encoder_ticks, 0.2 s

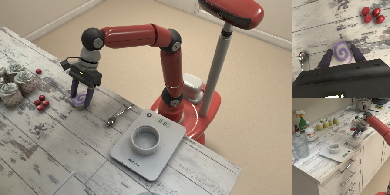R joints 43 2 22 72 11 77 158, 522 -132 929, 51 1 -86, 2 -100 0, 59. Torso joints 176. Camera 831 401 1596, -52 -39 -76, -60 80 0
2532,2070,2300,2871,2170,2925,3851,59,176

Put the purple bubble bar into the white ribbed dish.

2519,2085,2306,2811,2159,2969,3865,52,176
